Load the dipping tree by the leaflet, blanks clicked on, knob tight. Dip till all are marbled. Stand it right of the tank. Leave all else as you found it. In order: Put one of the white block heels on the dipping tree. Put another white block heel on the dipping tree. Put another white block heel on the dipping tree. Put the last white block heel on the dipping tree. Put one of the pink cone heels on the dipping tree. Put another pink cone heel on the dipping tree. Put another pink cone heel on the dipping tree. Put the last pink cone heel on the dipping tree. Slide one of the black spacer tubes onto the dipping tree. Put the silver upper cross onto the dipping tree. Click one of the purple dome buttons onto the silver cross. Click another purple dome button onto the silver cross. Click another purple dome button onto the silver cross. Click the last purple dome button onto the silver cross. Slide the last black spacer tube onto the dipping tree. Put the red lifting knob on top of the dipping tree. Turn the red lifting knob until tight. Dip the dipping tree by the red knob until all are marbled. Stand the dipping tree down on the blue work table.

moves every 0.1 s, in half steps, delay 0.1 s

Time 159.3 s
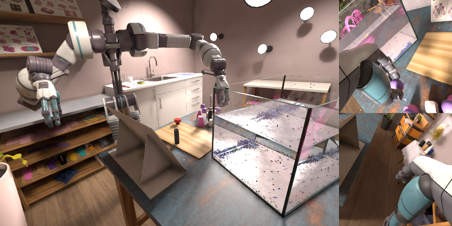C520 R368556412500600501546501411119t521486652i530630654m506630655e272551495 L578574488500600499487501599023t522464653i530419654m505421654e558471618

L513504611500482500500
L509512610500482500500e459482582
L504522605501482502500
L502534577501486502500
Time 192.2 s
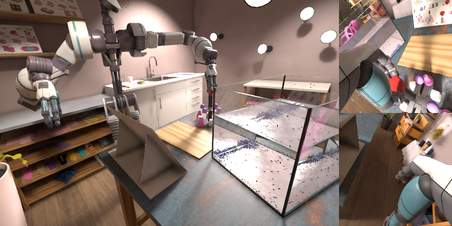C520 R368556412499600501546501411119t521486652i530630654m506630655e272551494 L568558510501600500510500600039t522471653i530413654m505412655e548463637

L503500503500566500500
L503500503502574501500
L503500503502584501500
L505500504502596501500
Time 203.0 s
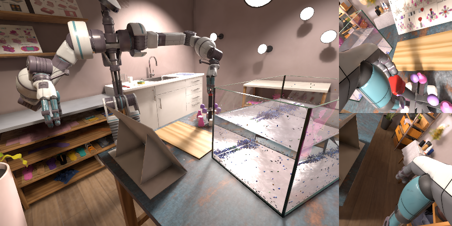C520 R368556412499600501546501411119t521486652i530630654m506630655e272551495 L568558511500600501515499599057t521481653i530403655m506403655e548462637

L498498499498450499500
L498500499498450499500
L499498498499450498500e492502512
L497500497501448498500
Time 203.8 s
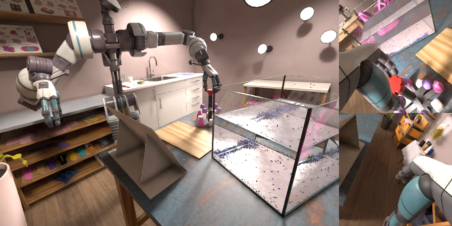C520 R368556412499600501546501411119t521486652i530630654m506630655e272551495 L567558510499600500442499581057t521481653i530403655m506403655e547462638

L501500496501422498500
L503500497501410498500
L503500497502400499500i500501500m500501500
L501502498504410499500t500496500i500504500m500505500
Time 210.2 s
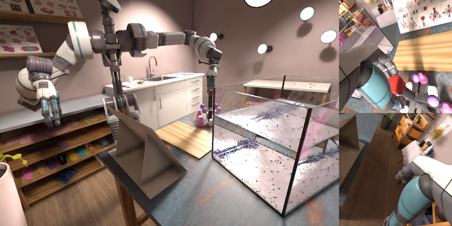C520 R368556412500600501546501411119t521486652i530630654m506630655e272551494 L568558511500600501512499599058t522481653i530403654m506403655e548461637

L499498498498452499500
L498500499498452499500
L499500498501450498500
L499498498501450498500e496512505
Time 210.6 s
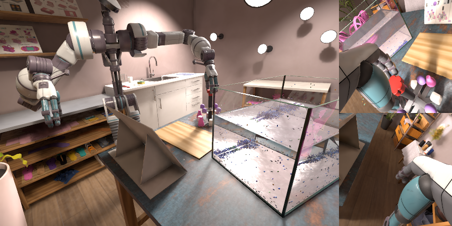C520 R368556412499600501546501411119t521486652i530630654m506630655e272551494 L568558510499600500476499597058t522481653i530403654m506403655e546460639

L499500498500448500500
L501500498498446499500
L501500498501440498500
L501500496501430498500
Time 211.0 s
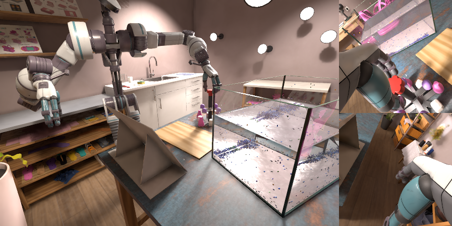C520 R368556412499600501546501411119t521486652i530630654m506630655e272551494 L568558510499600500441500581058t522481653i530403654m506403655e547463638

L501500496501420498500
L503500497502408499500
L503500497502400499500t500499500i500501500m500502500
L501500498502412499500t500496500i500505500m500505500
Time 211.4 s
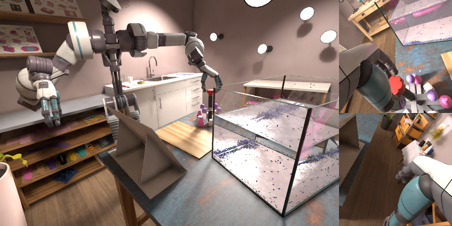C520 R368556412499600501546501411119t521486652i530630654m506630655e272551494 L568558509500600499405500532058t522481653i530403654m506403655e554468626

L500502500504434499500m500505500
L500502500504458499500t500496500i500505500m500505500
L499502502504478501500t500496500i500504500m500505500
Li500504500m500505500
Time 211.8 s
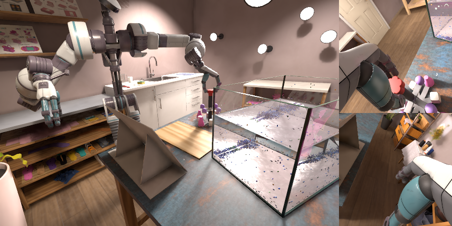C520 R368556412499600501546501411119t521486652i530630654m506630655e272551494 L568558509501600499401500489048t522477653i530409654m506409655e558472616

L499500502502502501500t499496500i500504500m500505500
L498500499502508501500t499501500i500504500m500500499
L498502499500518500500t499500500i500500501m500502499
L498502499500550500500t501482496i500511497m500507497
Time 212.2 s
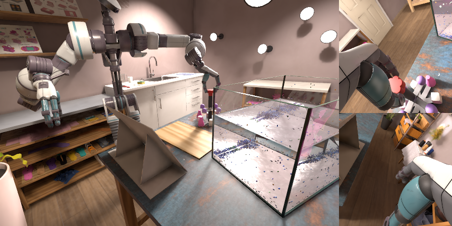C520 R368556412499600501546501411119t521486652i530630654m506630655e272551494 L568558509500600500400500491044t522476653i530412655m506411655e558472617

L496500501500584500500t503463489i500523493m500514496
L495498505498598499500t505451481i499532488m501518494
L496498505498600501500t505453482i499530489e453468587
L498496506498588501500t504453482i499532489m501519494
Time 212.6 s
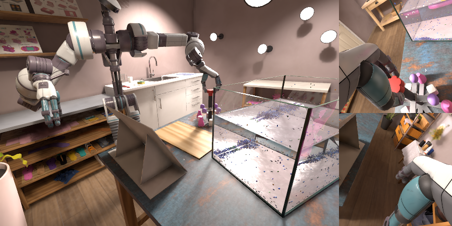C520 R368556412500600501546501411119t521486652i530630654m506630655e272551494 L568559509501600501412500548038t523472652i529413654m505413654e551465632

L499496504496576501500
L499498504498568501500
L501498504498560501500
L501498504498554501500
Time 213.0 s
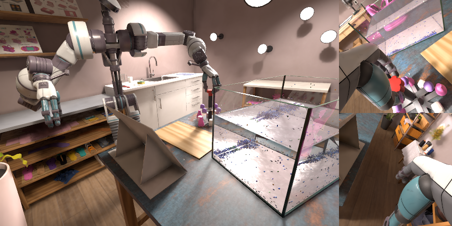C520 R368556412499600501546501411119t521486652i530630654m506630655e272551495 L567559510501600501450499587038t523472653i529413654m505413654e546461639

L501498504498550501500
L503498505499548502500
L503498503499548502500
L503498503500548500500
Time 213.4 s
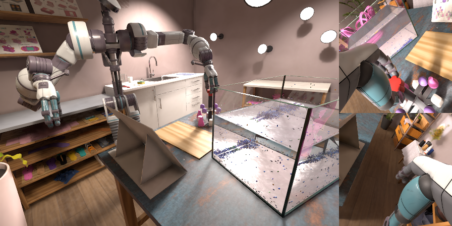C520 R368556412499600501546501411119t521486652i530630654m506630655e272551495 L567559510500600501485499599038t523471653i529413654m505413654e547460638

L503498503500548500500t501454481
L503498503499548502500
L505498504499554502500
L506498502500564500500
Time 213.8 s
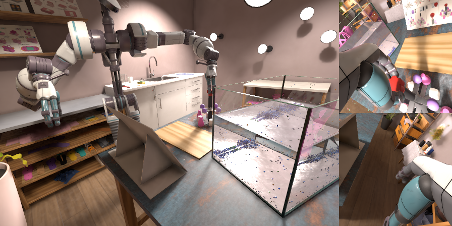C520 R368556412499600501546501411119t521486652i530630654m506630655e272551494 L567559511501600500520500598038t523471653i529413654m505413654e549462635

L506498502500572500500
L506498502499584502500
L508498500502596501500
L508498500502602501500
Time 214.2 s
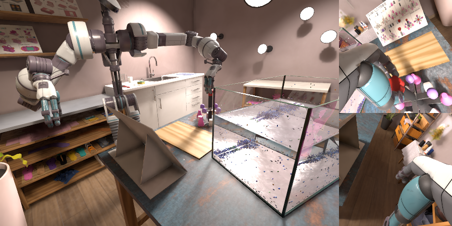C520 R368556412499600501546501411119t521486652i530630654m506630655e272551494 L567559511501600499570500572038t523471652i529412655m505412655e555468624

L507498498502604501500t500454482i500533488
L507498498502604501500
L507498496502604499500e528526406
L507498496502604499500
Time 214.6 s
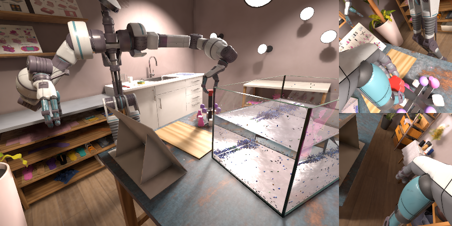C520 R368556412499600501546501411119t521486652i530630654m506630655e272551494 L568559512500600499600500505038t522471652i530413655m505412655e561475606

L506498493502604499500t501456484i500531489
L502498494502604499500t500478494i500515496m501510497
L502498494503604497500t501500500i499500500m500501500e510510441
L502498494503578497500i499499500m500499500
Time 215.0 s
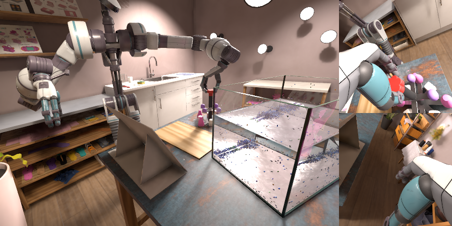C520 R368556412499600501546501411119t521486652i530630654m506630655e273551495 L569559511499600499576500435039t521472653i531413654m505412655e564478593

L499498496502538499500t500500499i499499500
Lt499500500i499500500m500499500
Lt499501500i500499500m500499500
Lt499505500i500496500m500495500
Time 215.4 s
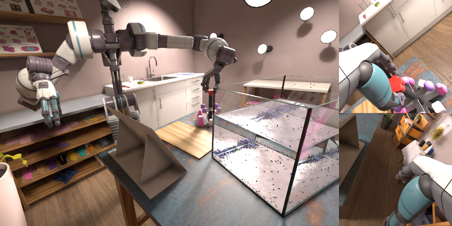C520 R368556412499600501546501411119t521486652i530630654m506630655e272551495 L569559511500600500557500418044t522474653i529410655m505410655e564478590

Lt499509500i500492500m500492500
Lt499507500i500492499
Li500496500m501497500
Lt500500501i501500500
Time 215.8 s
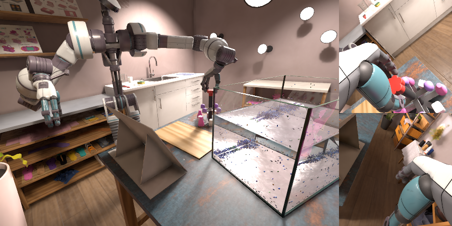C520 R368556412499600501546501411119t521486652i530630654m506630655e272551495 L569559510500600500557500418059t521481653i530402654m505402655e564478590

L502500501500474500500i500502500
L499500502500434500500
L499500504500406500500
L499500504500396500500
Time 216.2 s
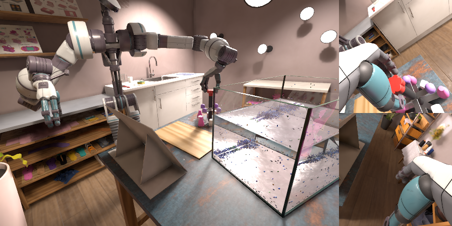C520 R368556412500600501546501411119t521486652i530630654m506630655e272551495 L569559510501600500579500438058t521481654i530403654m506403655e564478595

L499498504499394502500
L497498503498396501500
L498498501498396501500
L498498501498396501500
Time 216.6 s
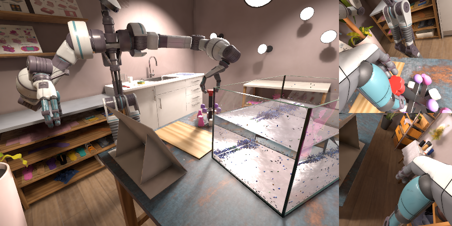C520 R368556412500600501546501411119t521486652i530630654m506630655e272551495 L569559511501600501600499509058t521481654i530403654m506403655e560474610

L498498501498394501500
L498498501496394499500
L496498501496402499500e463464583
L496498501496414501500
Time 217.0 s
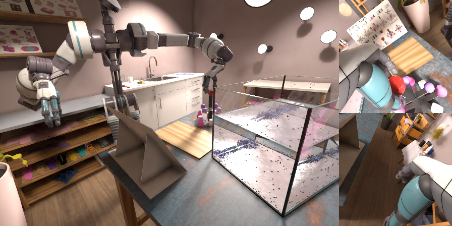C520 R368556412500600501546501411119t521486652i530630654m506630655e273551495 L568559511501600502566498576058t521481654i530403654m506403655e553466628

L497498497496422501500
L498502499498432499500
L498500499498444499500
L498498499498450499500
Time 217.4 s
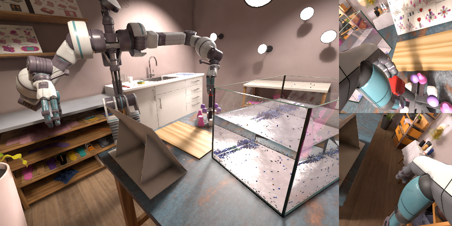C520 R368556412499600501546501411119t521486652i530630654m506630655e273551495 L568559510500600501518499598058t521481654i530403654m506403655e548461636

L498498499498450499500
L498500499498452499500
L498500499498452499500e491502512
L499500498501452498500
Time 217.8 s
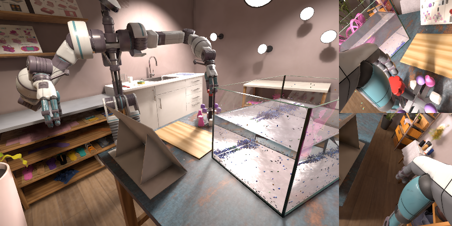C520 R368556412499600501546501411119t521486652i530630654m506630655e272551495 L568559510500600500482499598058t521481654i530403654m506403655e546459639

L499500498501452498500
L501496498501448498500
L501500498500442500500
L501500496500436500500
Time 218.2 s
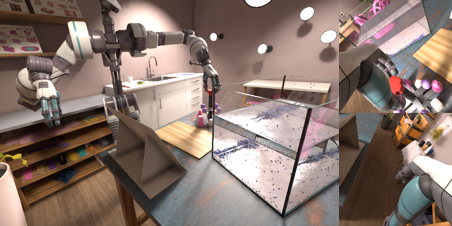C520 R368556412499600501546501411119t521486652i530630654m506630655e272551494 L567558510500600501447499585058t521481654i530403654m506403655e547461638

L501500496501428498500
L501502498501414498500
L501502496502402501500
L503500497502396501500
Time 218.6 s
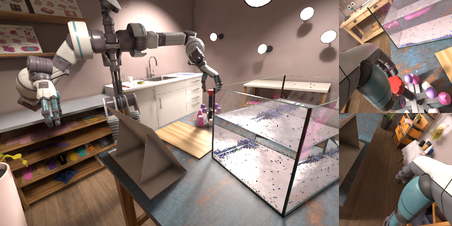C520 R368556412499600501546501411119t521486652i530630654m506630655e272551494 L568558510500600499414500551058t521481654i530403654m506403655e550464633

L503500497504402499500t500497499i500502500m500504499
L502502499504420499500t500495499i500505500m500506499
L500502500504442499500t500495500e524520434
L498502501504466499500t500496500i500504500m500505500
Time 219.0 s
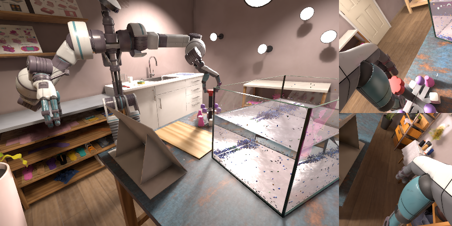C520 R368556412499600501546501411119t521486652i530630654m506630655e272551494 L569558509500600498402500480051t522478653i530406654m506407654e559473613

L498500501504484499500t500497500i500504500m500504500
L497506503t500496500i500504500m500499500
L498500499502504501500i500504500
L498500499501510502500i500502500m500502500
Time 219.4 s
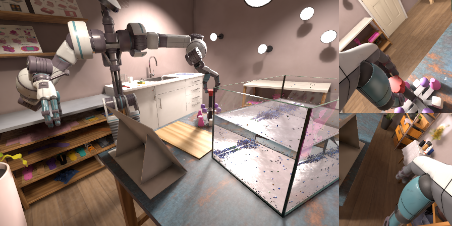C520 R368556412499600501546501411119t521486652i530630654m506630655e272551495 L569558509501600500405501469044t522474653i530410655m506408654e560474610

L498500499499528502500t502479495i500514497m500509498
L498500499500564500500t504461487i500526492m500515496
L496500501500594500500t505453481i500532489m500517494
L495500503498606499500
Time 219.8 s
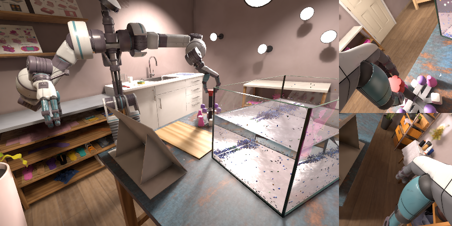C520 R368556412500600501546501411119t521486652i530630654m506630655e272551495 L568558509500600501400500501040t522471653i530412654m506410654e556470621

L497500503498604501500t505453481i499533489m501519494
L497498503498594501500
L498500501497586503500e466474557
L499500502497574503500
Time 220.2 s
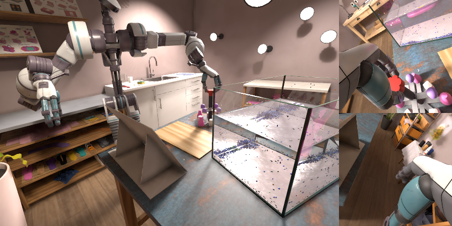C520 R368556412500600501546501411119t521486652i530630654m506630655e272551495 L568559510501600502426499567039t522470653i530412654m506410654e548463636

L499500502496560501500
L499500502498552501500
L500500500499550502500
L500500500499550502500
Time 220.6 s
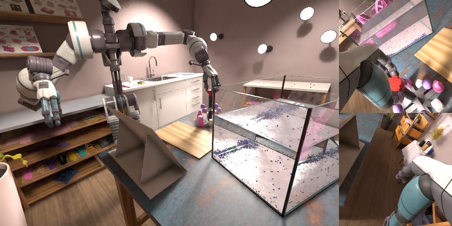C520 R368556412499600501546501411119t521486652i530630654m506630655e272551495 L568559510500600501462499593039t521470653i530412654m506410654e546460639

L500500500498548499500
L500500500498548499500
L500500500500548500500
L500500500500548500500
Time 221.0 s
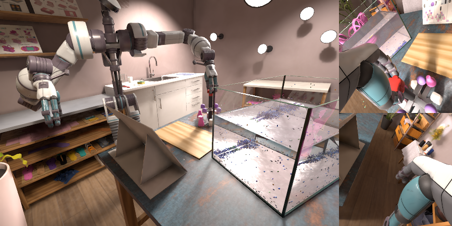C520 R368556412499600501546501411119t521486652i530630654m506630655e272551495 L568559511501600500497500600039t522470653i530412654m506410654e547460637

L500500500500554500500
L502500501499562502500
L502500501499566502500
L502500501500576500500
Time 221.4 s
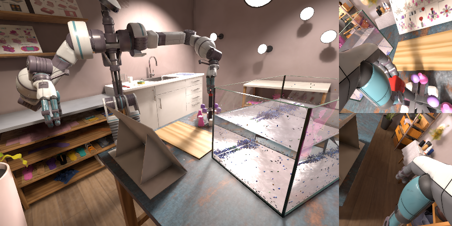C520 R368556412499600501546501411119t521486652i530630654m506630655e272551495 L568559511500600500537500593039t522470653i530412654m506411654e551463632

L502500499500592500500
L502500499502604501500
L502500499502608501500
L502500499502610501500
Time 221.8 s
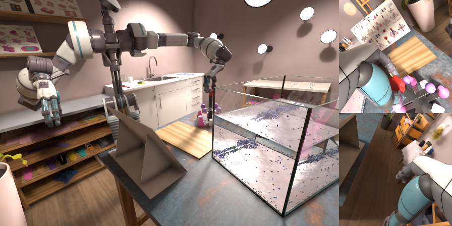C520 R368556412499600501546501411119t521486652i530630654m506630655e272551495 L568559511501600499587500549039t522471653i530412654m506411654e558471617

L502500499502610501500e531534403
L503500497504610499500
L501500496504610499500
L501500496502610499500t501475493i500517496m500509497
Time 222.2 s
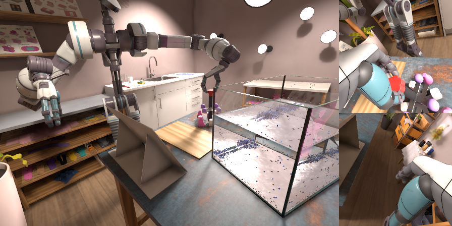C520 R368556412499600501546501411119t521486652i530630654m506630655e272551495 L569559511500600499596500472039t523471653i530412654m506411654e563477599

L501500496503610497500t499500500i500500501m500500501e511512439
L501500498503586497500t499501500i500499500m500499500
L501500498505544497500
Lt499500499i500500499m500499499
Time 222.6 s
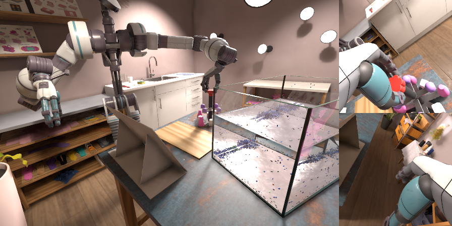C520 R368556412499600501546501411119t521486652i530630654m506630655e272551495 L569559510499600499558500418043t523473653i530410655m506410655e564479590

Lm500498500
Lt499504500i500496500m500495500
Lt499510500i500492500m500492500
Li499490500
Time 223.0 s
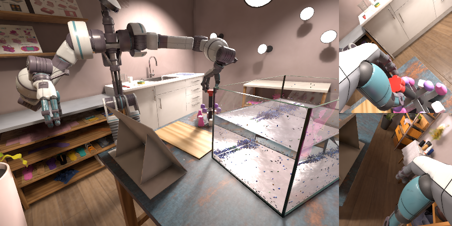C520 R368556412499600501546501411119t521486652i530630654m506630655e272551495 L569559510500600500556500417048t522475653i530407654m506406655e564479590

L499500502t500505500i500495500m500497500
Li500501500
Lt500499500m500502500
Li500503500
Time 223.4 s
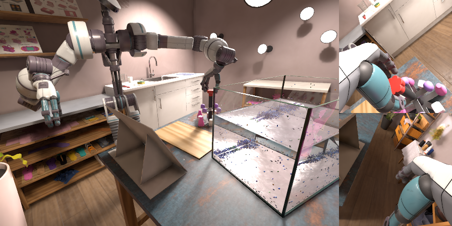C520 R368556412499600501546501411119t521486652i530630654m506630655e272551495 L569559511500600500556500417060t522482653i530401655m506402655e564479590

hold
L500500500500492500500
L499500502500456500500
L499500502500416500500
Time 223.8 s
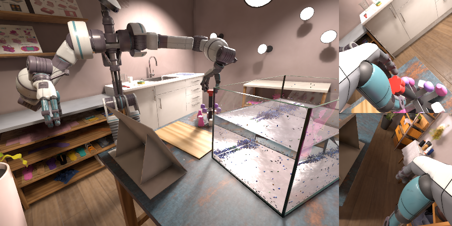C520 R368556412499600501546501411119t521486652i530630654m506630655e272551495 L569559511501600501566500425058t522481653i530403655m506403655e564479591

L501500504498396501500
L498500506498390501500
L499498504498390501500
L498496501498390501500
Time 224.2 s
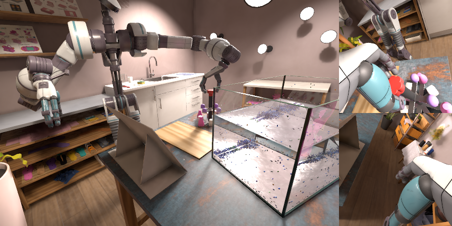C520 R368556412500600501546501411119t521486652i530630654m506630655e272551495 L569559511501600501599499483058t522481653i530403655m506403655e563478600

L496496501498390501500
L496498501498390501500
L498500501498390501500
L498498501496394501500e459456588
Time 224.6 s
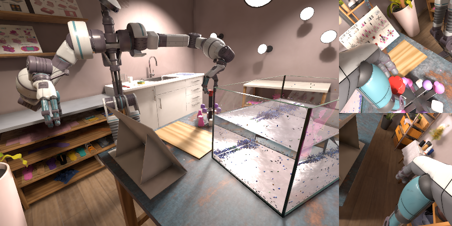C520 R368556412500600501546501411119t521486652i530630654m506630655e272551495 L568559511501600502575498567058t522481653i530403655m506403655e555468623

L498498499496408501500
L496498499496424499500
L498498499498432499500
L498500499498440499500
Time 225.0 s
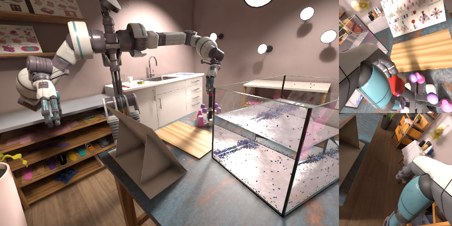C520 R368556412500600501546501411119t521486652i530630654m506630655e272551494 L568559511500600502524498597058t522481653i530403655m506403655e549461634

L499498498498448499500e485482523
L497498497498452499500
L499498498498452499500
L498502499498454499500
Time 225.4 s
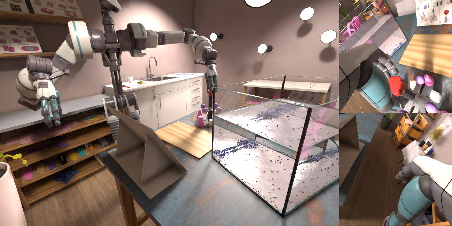C520 R368556412499600501546501411119t521486652i530630654m506630655e272551495 L568559511499600501487499599058t522481653i530403655m506403655e547458638

L499500498499452498500e493510511
L499500498501450498500
L499498498500448500500
L500498500500446500500
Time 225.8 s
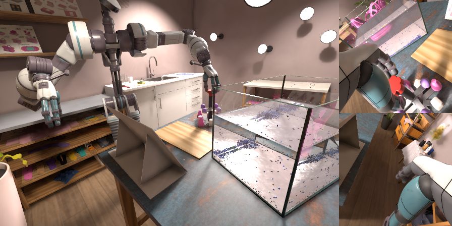C520 R368556412499600501546501411119t521486652i530630654m506630655e272551495 L568559510500600500457499590058t522481653i530403655m506403655e546460639

L501500498501438498500
L501502496501428498500
L501502496500418500500
L501502496502406501500
